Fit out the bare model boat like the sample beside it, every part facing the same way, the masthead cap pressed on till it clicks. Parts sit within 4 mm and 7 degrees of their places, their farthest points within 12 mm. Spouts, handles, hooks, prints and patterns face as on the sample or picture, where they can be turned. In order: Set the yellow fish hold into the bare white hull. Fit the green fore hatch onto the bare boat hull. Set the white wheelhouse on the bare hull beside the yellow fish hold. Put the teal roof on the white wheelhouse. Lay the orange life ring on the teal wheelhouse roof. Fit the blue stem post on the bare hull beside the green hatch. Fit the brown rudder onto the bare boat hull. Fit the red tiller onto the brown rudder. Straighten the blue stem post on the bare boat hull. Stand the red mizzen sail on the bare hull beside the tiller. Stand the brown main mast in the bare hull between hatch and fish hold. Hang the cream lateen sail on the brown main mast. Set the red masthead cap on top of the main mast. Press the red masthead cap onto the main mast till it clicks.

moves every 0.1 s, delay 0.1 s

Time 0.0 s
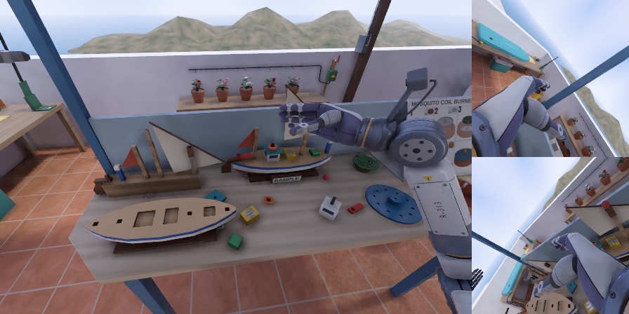C538 R532545343401511503503506600096t515488623i521606624m504606625r487607622l472604602e615602277 L397513339516507599599497485096t515512623i521394624m504394625r487393622l472396602e369571257

hold
R500498500 L500498500
R500492500e500492500 L500492500e500492500
R500484500e500484500 L500484500e500484500
R500477500e500477500 L500477500e500477500
R500472499e501474503 L500472499e501474503
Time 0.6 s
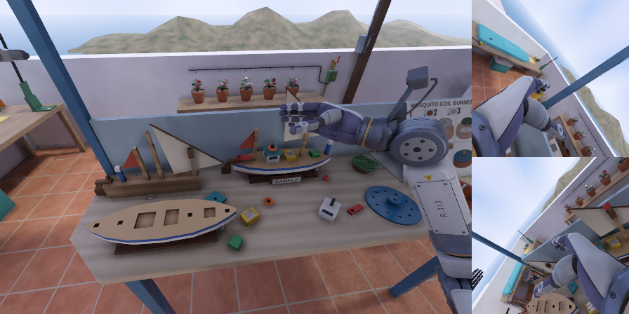C538 R532544343401511503503506600096t515488623i521606624m504606625r487607622l472604602e615602277 L397512339516507599599497485096t515512623i521394624m504394625r487393622l472396602e370571257

R500473500e501474503 L500473500e501475503
R500476500e500476501 L500476500e501477502
R500477500e500477500 L500477501e500478500
R500476500e500477500 L500476500e500477500
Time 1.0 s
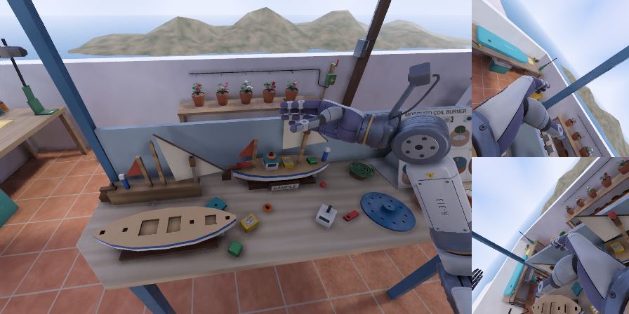C538 R532543343401511503503506600096t515488623i521606624m504606625r487607622l472604602e615601278 L397511339516507599599496485096t515512623i521394624m504394625r487393622l472396602e370571258

R500477500e500477500 L500477500e500477500
R500478500e500478499 L500478499e500478499
R500477500e500477500 L500477500e500477499
R500477500e500477499 L500478500e500477499
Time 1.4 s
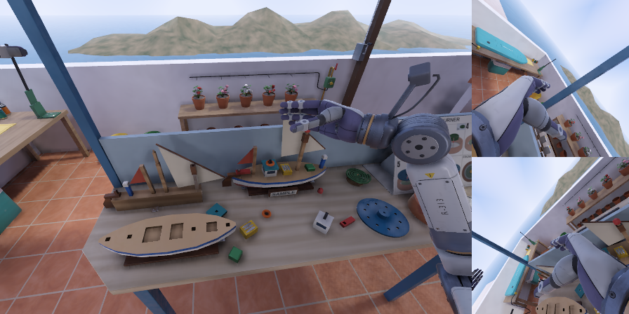C538 R532543343401511503503506600096t515488623i521606624m504606625r487607622l472604602e615601278 L397511339516507599599496485096t515512623i521394624m504394625r487393622l472396602e370571258

R500482500e499480496 L500482500e499479496
R500490500e499488495 L500489500e498486495
hold
hold
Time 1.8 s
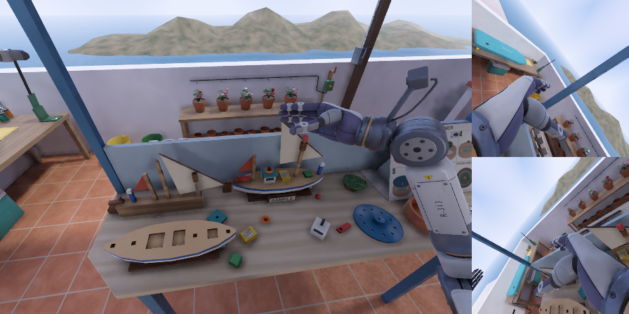C538 R532545343401511503503506600096t515488623i521606624m504606625r487607622l472604602e615602277 L397513339516506599599497485096t515512623i521394624m504394625r487393622l472396602e370572257

hold
hold
hold
B500502500
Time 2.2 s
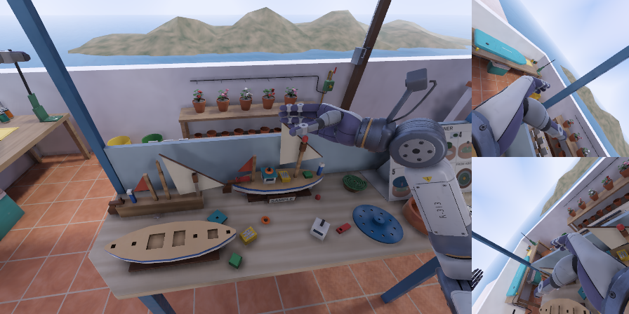C538 R532545343401511503503506600096t515488623i521606624m504606625r487607622l472604602e615602277 L397513339516507599599497485096t515512623i521394624m504394625r487393622l472396602e369571257

B500511500
B500526500
B500541500
B500548500
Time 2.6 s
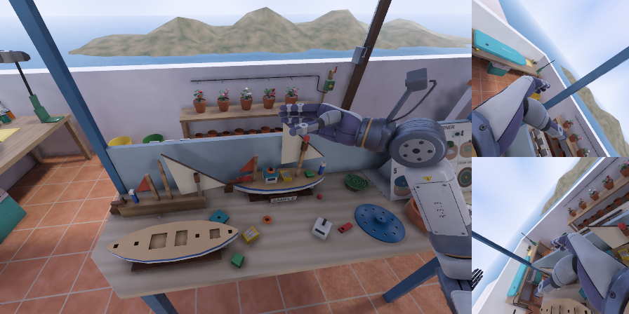C538 R532545343401510503503506600096t515488623i521606624m504606625r487607622l472604602e613602277 L397512339516507599599497485096t515512623i521394624m504394625r487393622l472396602e367571257

B500547500
B500535500
B500517500
hold
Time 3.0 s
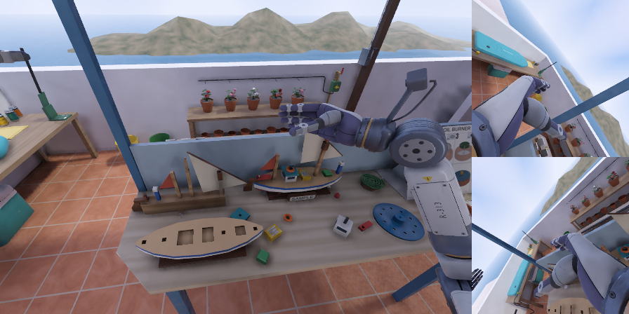C538 R532545343401511503503506600096t515488623i521606624m504606625r487607622l472604602e617602277 L397513340516506599599496484096t515512623i521394624m504394625r487393622l472396602e372571257

hold
hold
L497501499
hold
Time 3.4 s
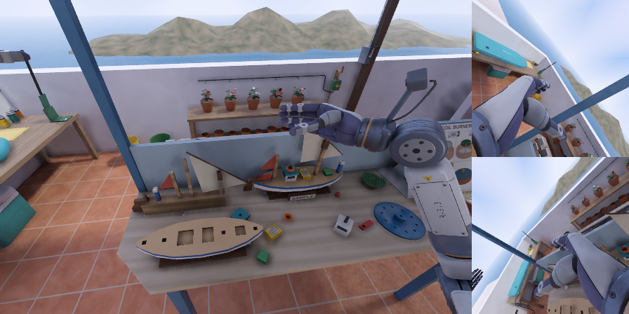C538 R532545343401510503503506600096t515488623i521606624m504606625r487607622l472604602e613602277 L397512339516507599599497484096t515512623i521394624m504394625r487393622l472396602e368571257

hold
hold
hold
hold
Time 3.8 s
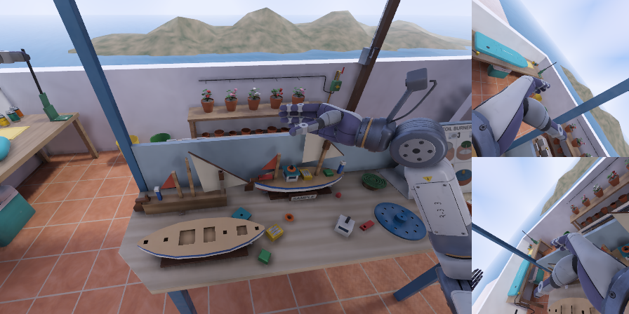C538 R532545343401511503503506600096t515488623i521606624m504606625r487607622l472604602e615602277 L397513339516506599599496484096t515512623i521394624m504394625r487393622l472396602e370571257

R497498499499499501500
R495495496498498504500e501498500
R493491494496496508500e503497500
R493487491495494512500e505495499
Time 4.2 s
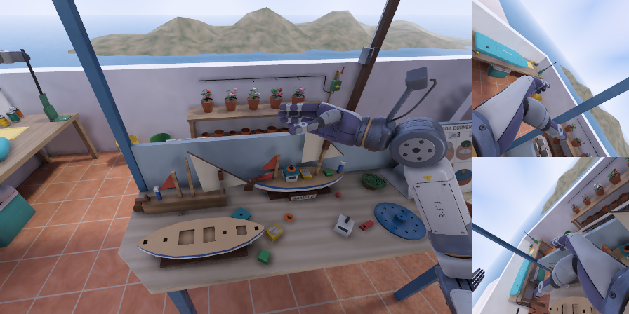C538 R531544343400509501502507600096t515488623i521606624m504606625r487607622l472604602e615602277 L397513339516507599599496485096t515512623i521394624m504394625r487393622l472396602e370571257

R491482489492492516500e505494500
R490477487489491519500e506493500
R490474485486489523500e506492500
R492471485484488526500e508491499
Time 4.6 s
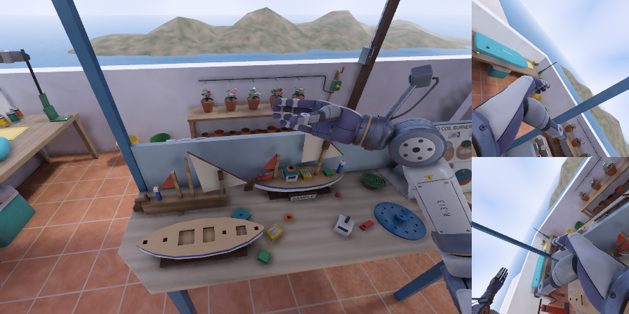C538 R528537338401489492490517598096t515488623i521606624m504606625r487607622l472604602e617600277 L397513339516507599599497485096t515512623i521394624m504394625r487393622l472396602e369571257

R496468486480486529500e509489499
R501465489475485532500e509488499
R506465494471484534500e509487499
R511466500468484536500e509487499
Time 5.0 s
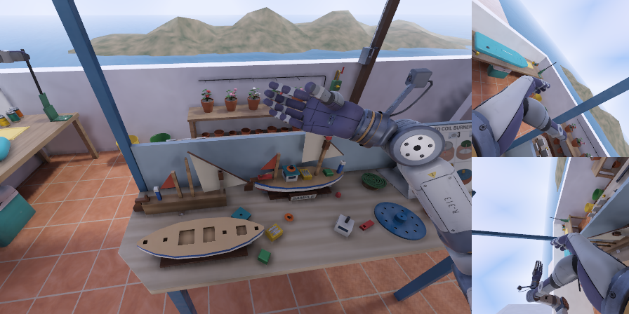C538 R526523332415450484464532587096t515488623i521606624m504606625r487607622l472604602e620596277 L397513339516507599599497485096t515512623i521394624m504394625r487393622l472396602e369571257

R515468507465484538500e508486500
R520471515462483539500e507486501
R524475522459482541500
R527480528458483542500
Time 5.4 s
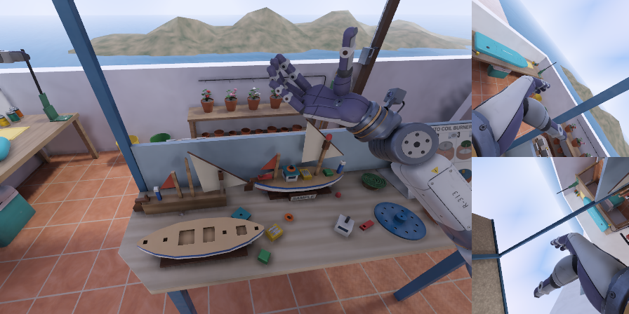C538 R533509335453412502428539558096t515488623i521606624m504606625r487607622l472604602e624590277 L397513339516507599599496485096t515512623i521394624m504394625r487393622l472396602e369571257

R527485532457483543500
R524490534458483543500
R520496534458483542500
R513502533459483541500
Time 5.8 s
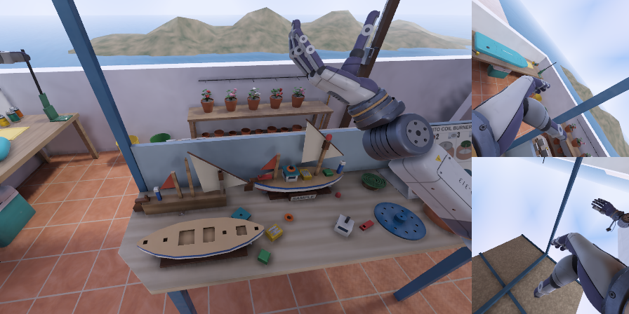C538 R545502349500413549403512521096t515488623i521606624m504606625r487607622l472604602e625584279 L397513339516506599599497485096t515512623i521394624m504394625r487393622l472396602e369572257

R506506529460484539500
R499511525460485537500e491484521
R493517521460487533500e494480519
R489525517459489529500e496478516
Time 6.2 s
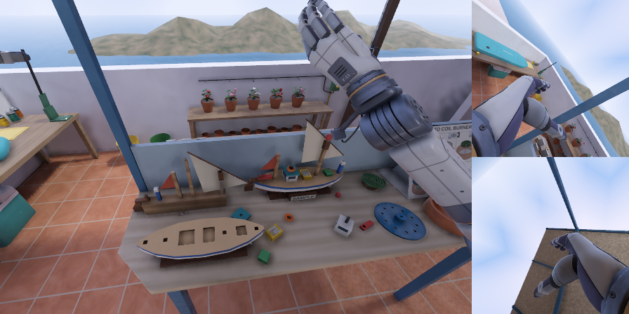C538 R549506362521459589406466506096t515488623i521606624m504606625r487607622l472604602e622579286 L397513339516506599599497485096t515512623i521394624m504394625r487393622l472396602e369572257

R488533513459492525500e497478513
R490539508459495520500e499477509
R493545504459499516500e502478506
R498549498459501512500e502478503
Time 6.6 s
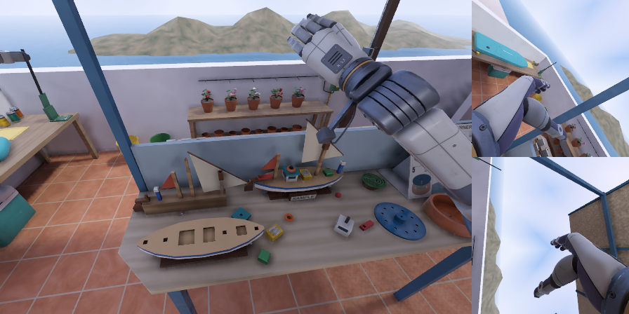C538 R545520368515517597422442522096t515488623i521606624m504606625r487607622l472604602e621571292 L397513339516507599599496485096t515512623i521394624m504394625r487393622l472396602e369571257

R503551493460504508500e503481501
R507548488463506505500e503483500
R510546484465507503500e504483498
R513541481468507501500e505484496
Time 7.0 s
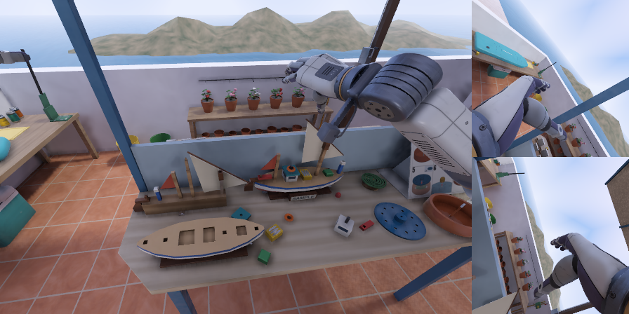C538 R545541365514566574431453555096t515488623i521606624m504606625r487607622l472604602e622563292 L397513339516507599599496485096t515512623i521394624m504394625r487393622l472396602e369572257

R515536478471507500500e505488495
R514530478475507499500e504490496
R513525479478507499500e504491496
R512519481481506499500e504491496
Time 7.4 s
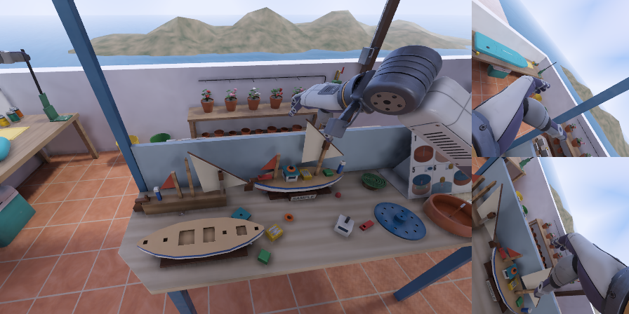C538 R551557356519589542437478575096t515488623i521606624m504606625r487607622l472604602e624558291 L397513339516507599599497485096t515512623i521394624m504394625r487393622l472396602e369572257

R510514483484505499500e503493497
R507510487488503499500
R505507491492502499500
R503504495496501499500
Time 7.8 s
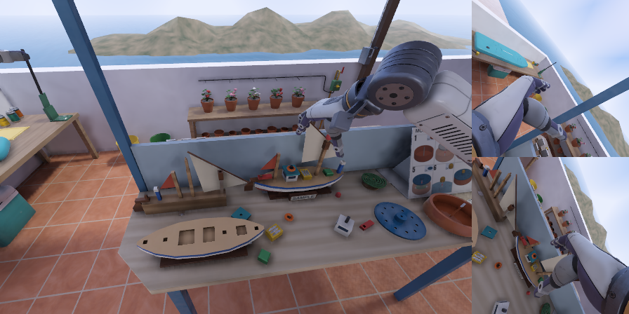C538 R555563348522596520443496582096t515488623i521606624m504606625r487607622l472604602e625555289 L397513339516507599599497485096t515512623i521394624m504394625r487393622l472396602e369571257

hold
hold
hold
R500500500
Ri499500500m500490500r500497501
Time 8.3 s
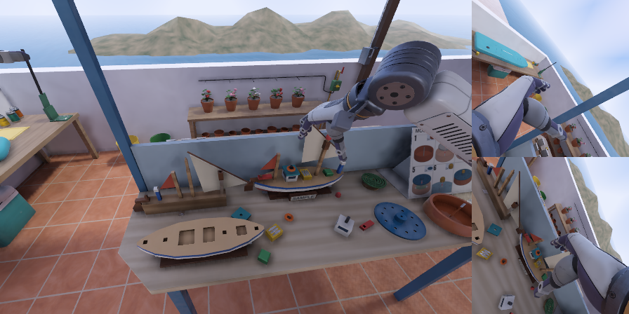C538 R556564347523596516443500583096t515488623i521606624m504606625r487607622l472604602e626555289 L397513339516507599599497485096t515512623i521394624m504394625r487393622l472396602e369571257

Ri497500500m500466493r500476499l501488505
Ri495500500m501446471r501442481l504457504
Ri495500500m502453457r502442455l507438480
Rm501476463r502465452l505453456
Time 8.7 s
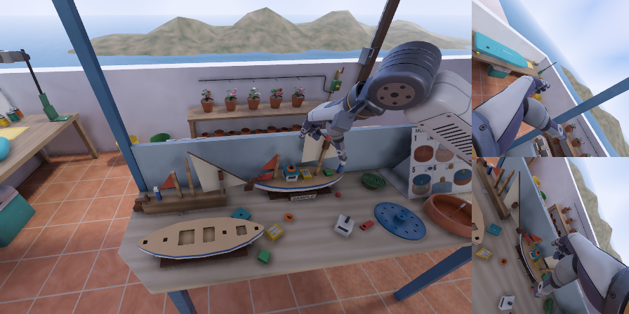C538 R556564347523596516443500582078t515488623i517605624m505557606r488559611l474572608e626555289 L397513339516507599599497485096t515512623i521394624m504394625r487393622l472396602e369571257

Rr501491470l502481458
Rm501498493r501499490l501499480
Rm501499495l500501493
Rr500500498l500501497
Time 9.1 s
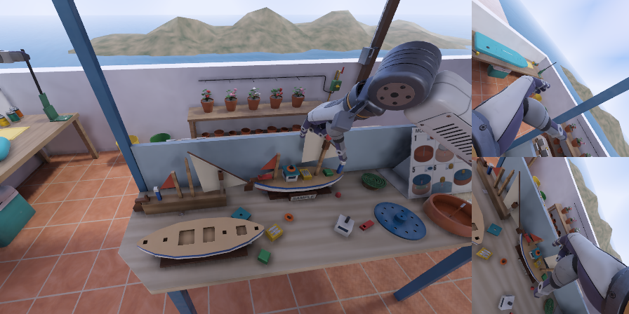C538 R556564347523596516443500582072t515488623i515605624m506543577r490539571l479539563e626555289 L397513339516507599599497485096t515512623i521394624m504394625r487393622l472396602e369571257

Rm500500498r500501496l500500497
hold
Rt500503501i500494502
R498505499t500512502i500483502r500500499 L500503501498500501500
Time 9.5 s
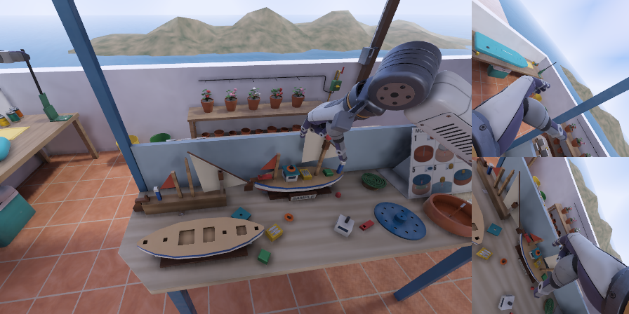C538 R556564347523596516443500582071t515488623i515605624m506543574r490540567l478539559e626555289 L397513339516507599599497485096t515512623i521394624m504394625r487393622l472396602e369571257

R496513498t500511501 L500507503496501503500
R493525497t500512500i500490500 L500514505493502506500
R490535496t500508499i500498499 L500519507490502509500
R486545495t500505501i500495500 L499524508487503511500
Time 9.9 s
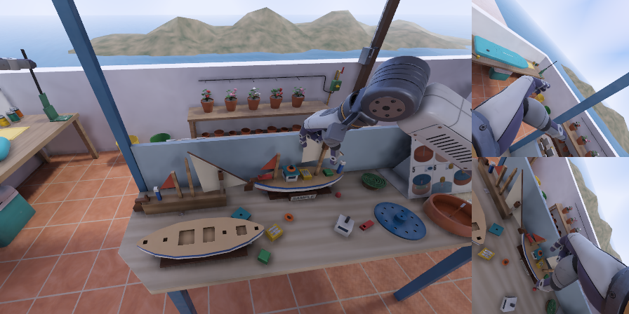C538 R554570346523596516444500583048t515502625i515588626m506543574r490540566l478539559e626557289 L397517341517514598599501483096t515512623i521394624m504394625r487393622l472396602e369571256

R484551494t500503500i500499500 L499528510485503513500
R483556493499500500500i500501500 L500530511484504513500
R483556493e498519499 L500530511484504513500
R483556493e497519500 L500530510484505513500
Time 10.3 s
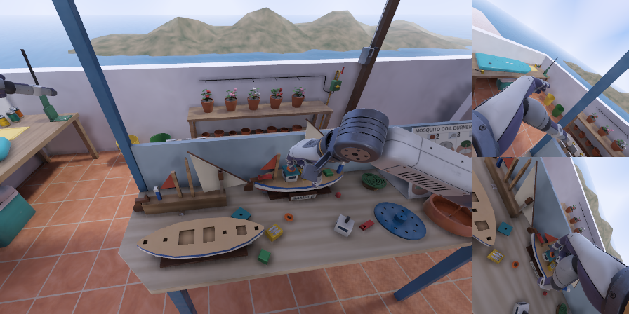C538 R548590344523596515444500583043t515507625i515587625m506543574r490540566l478539559e626564288 L397528344517535592596513477096t515512623i521394624m504394625r487393622l472396602e368571253

R483556493 L500531509484505514500
R482556493 L500531509484506513500
R482556493 L500530509484506513500
R483556493 L500530509484507513500e499496499
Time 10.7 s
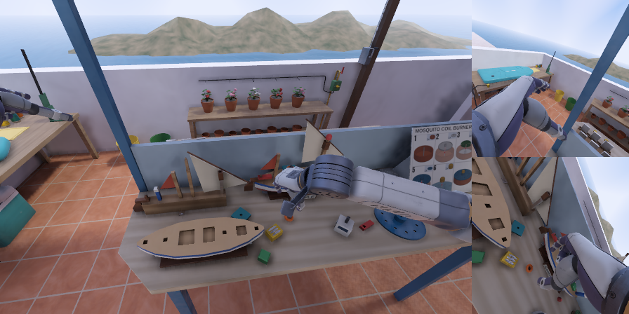C538 R541612341523596515444501583044t515507624i515587625m506543574r490540566l478539559e624572288 L397541348515557581591524466096t515512623i521394624m504394625r487393622l472396602e367570251

R484555493 L501531509484507513500e499497500
R487550495 L501531508485507513500
R489544496 L501531507485508512500
R494534498 L501531507485508512500
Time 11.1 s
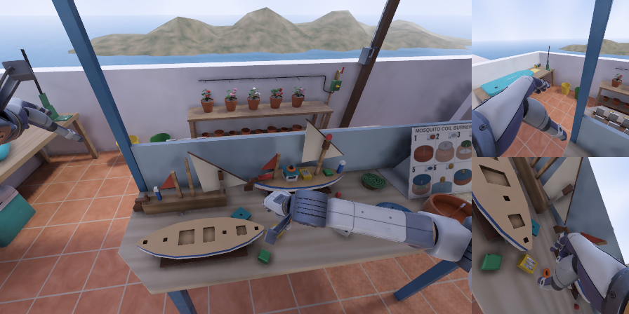C538 R536632339523596515444501583044t515507624i515587625m506543574r490540566l478539559e619583289 L397554350510575566582531452096t515512623i521394624m504394625r487393622l472396602e367570251

R498524499 L501531507485508512500
R501513501 L501532507485509512500
L501531506485509512500
L501531506485510511500
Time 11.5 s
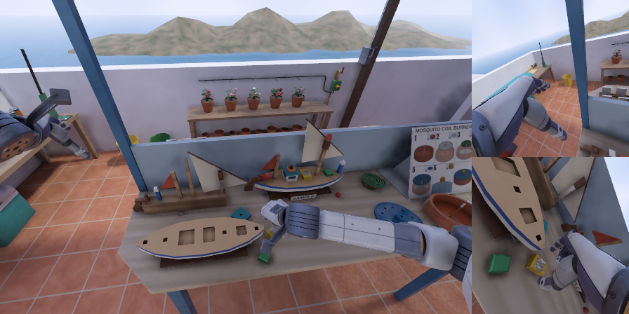C538 R535641338523596515444501583044t515507624i515587625m506543574r490540566l478539559e617588287 L397566352504587548570532437096t515512623i521394624m504394625r487393622l472396602e367570253

L501531506485510511500
L501531506486511511500
L501532505486511511500
L501532504486511511500e503500506
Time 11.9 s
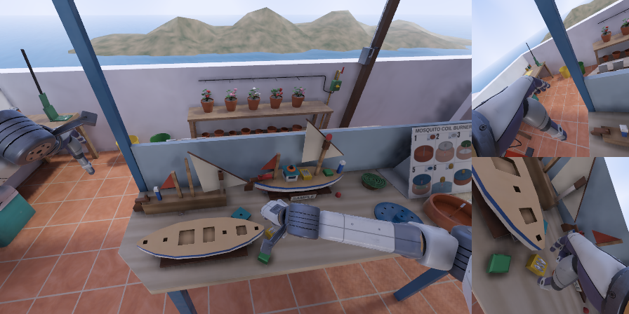C538 R535641338523596515444500583044t515507624i515587625m506543574r490540566l478539559e617588287 L397579354495595530556528422096t515512623i521394624m504394625r487393622l472396602e369572255

L501532504486512511500
L501531504486512510500
L501532504486512510500
L501531504486512510500
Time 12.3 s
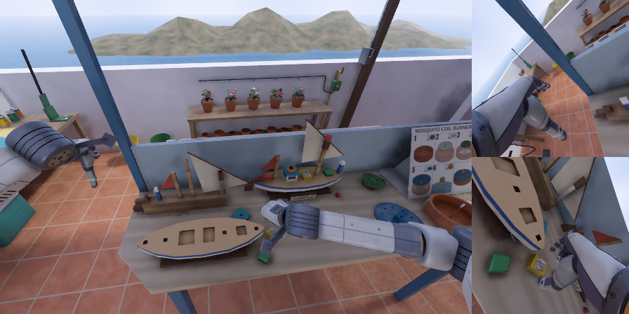C538 R535641338523596515444500583044t515507624i515587625m506543574r490540566l478539559e617588288 L397592355485598513539518410096t515512623i521394624m504394625r487393622l472396602e370573258

L501532504486513510500
L501529503487512509500
L501525502489511507500
L501519501492508505500
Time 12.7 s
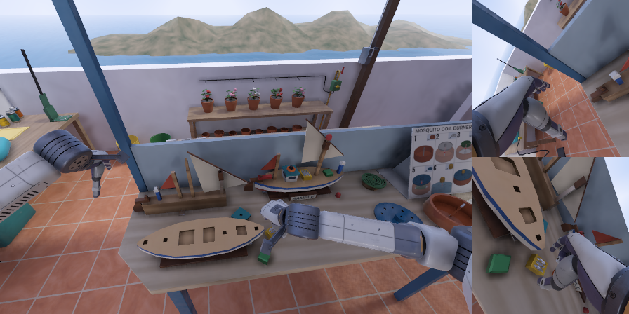C538 R535641338523596515444500583044t515507624i515587625m506543574r490540566l478539559e617588287 L397604355473596499522505403096t515512623i521394624m504394625r487393622l472396602e372575261

L500514501494506504500
L501508501
hold
hold
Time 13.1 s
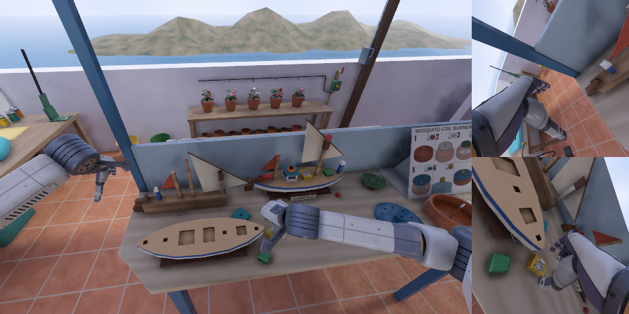C538 R535641338523596515444500583044t515507624i515587625m506543574r490540566l478539559e617588287 L397608356468595494515499401096t515512623i521394624m504394625r487393622l472396602e374576263

hold
R501504500t500504500i500495500
R501509501
R502515502500500501500t500504500i500495500
R502518503t500504500i500495500e501502498
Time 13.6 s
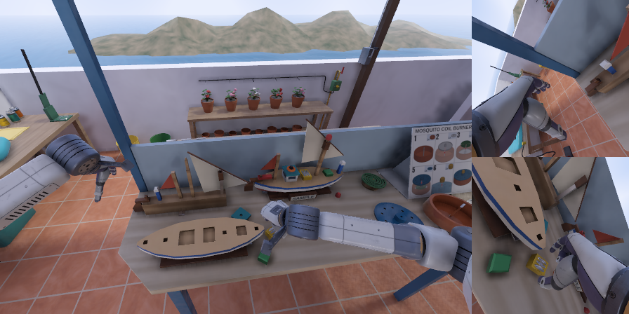C538 R535643339523596515444500583039t515509624i515584625m506543574r490540566l478539559e617588287 L397608356468595495515499401096t515512623i521394624m504394625r487393622l472396602e374576263

R503518502i500495500
R503514502t500503500i500495500
R501511501t500504500i500495500
R501508501t500504500i500495500
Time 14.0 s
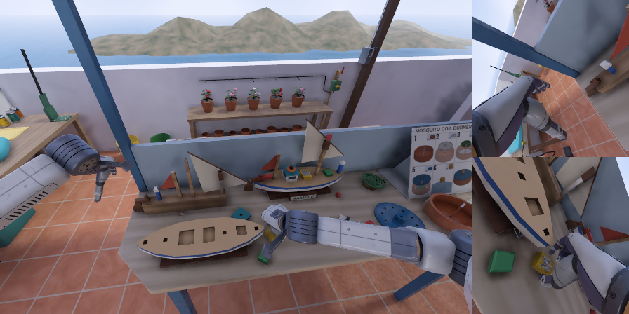C538 R536649339522596515444500583032t515513624i515578625m506543574r490540566l478539559e617589286 L397608356468595495515499401096t515512623i521394624m504394625r487393622l472396602e374576263

Rt500504500i500495500
Rt500504500i500495500
R500500500t500504500i500495500
Rt500504500i500495500
